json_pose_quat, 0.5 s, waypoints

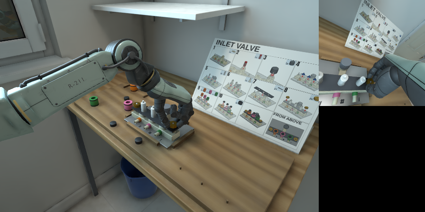R 316 -439 90, 1 -2 -100, 16 -99 2, 16, tips 19 39 149, 31 73 150, 8 74 150, -13 50 68. Base. Camera -176 -351 448, 85 -8 -52, -11 -99 -2
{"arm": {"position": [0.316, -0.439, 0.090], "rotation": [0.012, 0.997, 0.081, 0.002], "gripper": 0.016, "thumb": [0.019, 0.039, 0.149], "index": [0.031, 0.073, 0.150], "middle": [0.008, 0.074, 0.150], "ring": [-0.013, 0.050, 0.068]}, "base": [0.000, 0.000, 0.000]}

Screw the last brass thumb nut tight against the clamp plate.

{"arm": {"position": [0.315, -0.440, 0.091], "rotation": [0.010, 0.989, -0.149, -0.002], "gripper": 0.002, "thumb": [0.019, 0.041, 0.148], "index": [0.031, 0.073, 0.149], "middle": [0.008, 0.074, 0.149], "ring": [-0.013, 0.052, 0.067]}, "base": [0.000, 0.000, -0.001]}
